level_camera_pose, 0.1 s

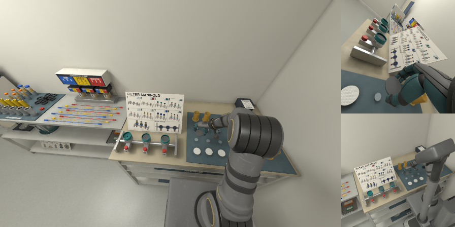R 186 610 412, -1 100 1, -78 -2 62, 42, tips 12 12 105, 18 68 105, 4 66 106. Base. Camera 1551, 0 73 69, 100 0 0
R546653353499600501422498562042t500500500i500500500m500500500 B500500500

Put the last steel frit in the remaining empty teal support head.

R528651353499600501417498556027t500503500i500499500m500499500
